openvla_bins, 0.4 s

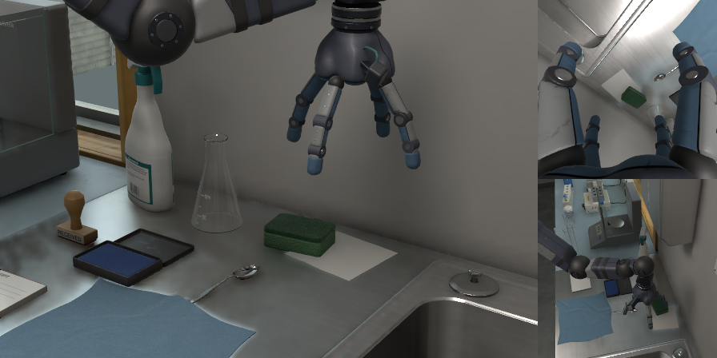R 104 -43 1134, 0 93 36, -82 -21 53, 150, tips 0 -86 147, 86 0 147, 0 86 147, -86 0 147. Base. Camera 1498, 0 -93 -36

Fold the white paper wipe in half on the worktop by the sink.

128 141 133 128 128 128 255 128 128 128 128 128 128 128 128 128 128 128 128 128 128 128
